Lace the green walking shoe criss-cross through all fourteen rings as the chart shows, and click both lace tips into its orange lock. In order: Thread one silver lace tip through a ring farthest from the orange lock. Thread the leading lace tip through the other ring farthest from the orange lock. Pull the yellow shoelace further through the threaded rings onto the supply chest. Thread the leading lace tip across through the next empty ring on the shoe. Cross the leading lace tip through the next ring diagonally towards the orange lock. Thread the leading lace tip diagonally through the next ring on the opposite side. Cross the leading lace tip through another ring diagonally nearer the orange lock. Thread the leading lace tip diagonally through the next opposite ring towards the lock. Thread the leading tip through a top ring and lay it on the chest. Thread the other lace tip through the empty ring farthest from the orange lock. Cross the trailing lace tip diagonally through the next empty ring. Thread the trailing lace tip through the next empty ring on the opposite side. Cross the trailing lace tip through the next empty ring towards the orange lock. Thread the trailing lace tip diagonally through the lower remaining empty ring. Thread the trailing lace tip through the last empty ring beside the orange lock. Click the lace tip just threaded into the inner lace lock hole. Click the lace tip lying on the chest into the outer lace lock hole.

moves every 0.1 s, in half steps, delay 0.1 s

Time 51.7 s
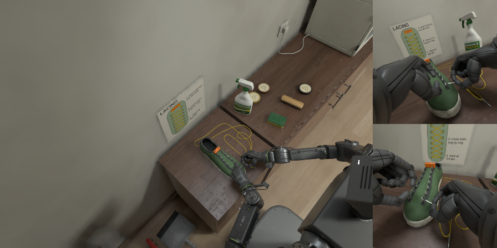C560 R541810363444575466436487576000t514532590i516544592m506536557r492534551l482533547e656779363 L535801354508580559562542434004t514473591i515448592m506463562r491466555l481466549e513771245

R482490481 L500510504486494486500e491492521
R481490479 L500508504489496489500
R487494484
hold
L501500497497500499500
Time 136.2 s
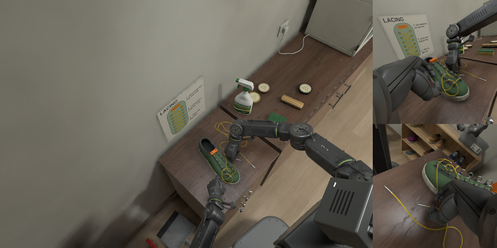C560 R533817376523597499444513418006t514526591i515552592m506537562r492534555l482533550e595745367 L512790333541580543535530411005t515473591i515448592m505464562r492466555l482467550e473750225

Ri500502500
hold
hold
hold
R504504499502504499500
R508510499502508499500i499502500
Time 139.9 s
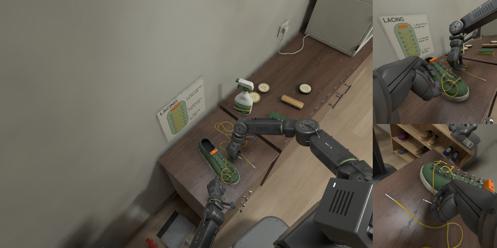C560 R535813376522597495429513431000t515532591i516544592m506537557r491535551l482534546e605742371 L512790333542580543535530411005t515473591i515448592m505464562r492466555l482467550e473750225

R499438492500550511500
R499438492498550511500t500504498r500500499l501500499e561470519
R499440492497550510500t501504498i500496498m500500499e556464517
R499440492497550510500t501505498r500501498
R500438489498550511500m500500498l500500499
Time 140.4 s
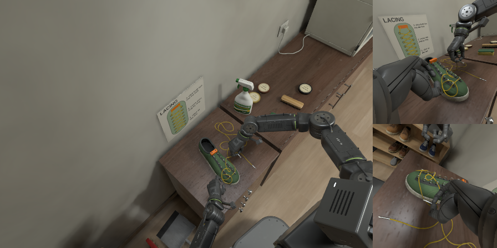C560 R534801374513599489409507459000t515532591i516544592m506537557r491535551l482534546e619736376 L512790333542580543535530411005t515473591i515448592m505464562r492466555l482467550e473750225

R497434488497550514500r500501498l500500499
R496430484491548516500m500501498l500500499
R493428483488546520500i501495497
R490424480486542525500
R488424479483538528500
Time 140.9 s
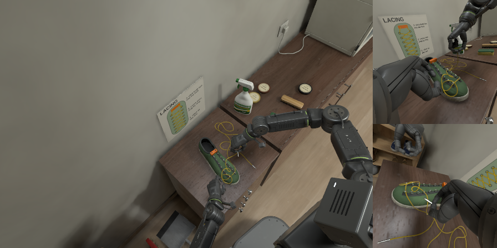C560 R533788372499599484400498492000t515532591i516544592m506538554r491536549l482534544e629730378 L512790333542580543535530411005t515473591i515448592m505464562r492466555l482467550e473750225

R486422475481536533500
R485422474479532534500e535492497
R485422472478530537500
R485424472478528537500
R484424470479528538500
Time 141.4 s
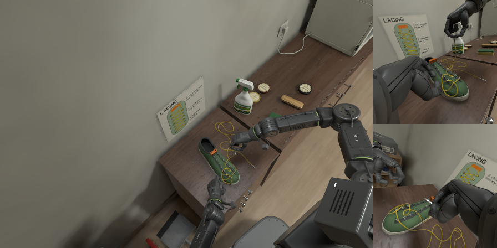C560 R528770367470592475406475521000t515532591i516544592m506538554r491536548l482534544e638728377 L512790333542580543535530411005t515473591i515448592m505464562r492466555l482467550e473750225

R484424470479528538500
R481424469479528538500
R481420469479528538500
R481412469482528541500
R481400467487526544500
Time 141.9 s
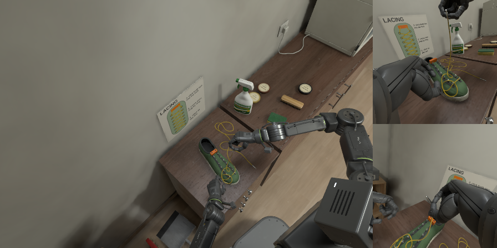C560 R524754361443577472421456543000t515532591i516543592m506538554r491536548l482534544e641738374 L512790333541580543535530411005t515473591i515448592m505464562r492466555l482467550e473750225

R482386466497522546500
R482374464506518547500e461556483
R484366463514514548500e451540489
R484360463522508545500e443526497
R485360463528506543500e436514501
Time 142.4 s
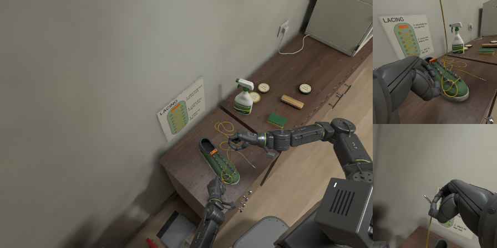C560 R519730354419555481444434550000t515533590i516542591m506538554r491536548l482534544e634747371 L512790333541580543535530411005t515473591i515448592m505464562r492466555l482467550e473750225

R485358463531504541500t500504498e431502505
R486360465533504541500
R486360465532502539500
R488368470528502534500
R490378474524502527500
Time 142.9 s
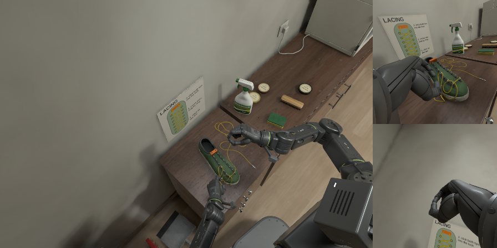C560 R515701348406534493466413535000t515534590i516542591m506538554r491536548l482534544e620745373 L512790333541580543535530411005t515473591i515448592m505464562r492466555l482467550e473750225

R491392482517502521500t500502499i500498499e447454512
R493404488512502515500m500499501r500500501
R496416491m500499502l500500501
R498426494t500502499i500499499r500499502
R500432496501500502500m500500502
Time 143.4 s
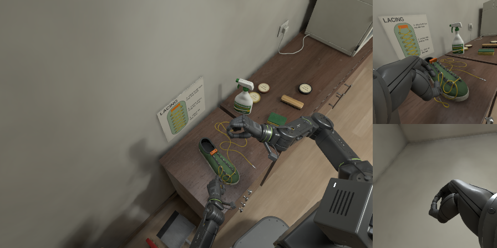C560 R513681345403523497477406526000t515533590i516542591m506537555r491535549l482534545e611735375 L512790333541580543535530411005t515473591i515448592m505464562r492466555l482467550e473750225

R499436498l501500501
R499440498
R499446498
R501462497
hold
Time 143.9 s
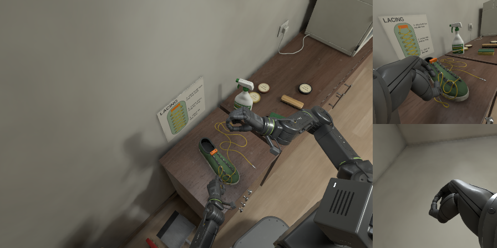C560 R512669345403523497477406525000t515533590i516543591m506537557r491535551l482534546e608726377 L512790333542580543535530411005t515473591i515448592m505464562r492466555l482467550e473750225

hold
hold
hold
hold
Ri500497499
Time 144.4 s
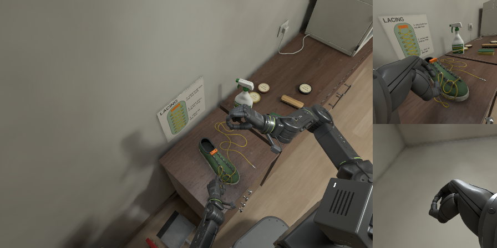C560 R512667344403523497477406525000t515533590i516543591m506537557r491535551l482534546e607725377 L512790333541580543535530411005t515473591i515448592m505464562r492466555l482467550e473750225

R507508502497500499500t500501499i500498499m499500501 L498504501498498501500t500501500i500499500
R513520506493500492500t500498500i500503500m499500502r500500502l500500501 L491516504494494500500
R521542515487498484500t500494500i499508500m500501503r500501503l500500502e542502507 L480530510486488503500
R533566524480498476500t500493501i499510501m500501503r500500503l500500502e564504509 L470546516480484504500
R541586529474496467500m500500502 L464558523475480503500
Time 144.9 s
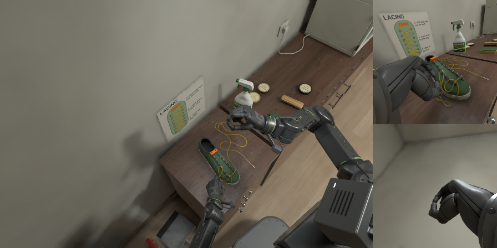C560 R513670345404526496474408528000t515532590i516546591m505537558r492535552l482534547e610726377 L510793334540582542537527411006t515474591i515447592m505464562r492466555l482467550e473750226

R545598534471498464500t500497500i499504500m500500502l500500501 L466562528474478504500
R545602534469498460500r500500501 L472562532474480504500
R545604534469496460500 L479560534474482504500
R545606534469496460500m500500501l500499501 L482558537476482505500
R547610531468498461500r500499501 L485556538476482505500
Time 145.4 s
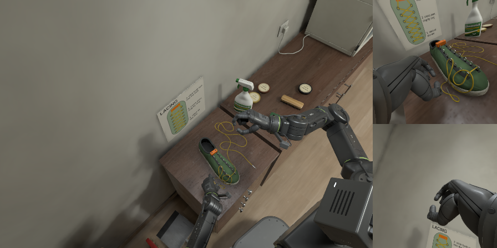C560 R522690352412546487453424545007t514526590i515553592m505537561r492535554l482534549e627728378 L504805339533589532549513413006t515474591i515447592m505463562r492466555l482467550e474755235

R547614531468500461500m500499501e586502488 L489552537478484504500
R544620530468502461500 L489546532480486504500
R543626526468504461500l501500501 L492534524484490502500
R541630523468506461500
R538634521468508463500 L498508505496496501500
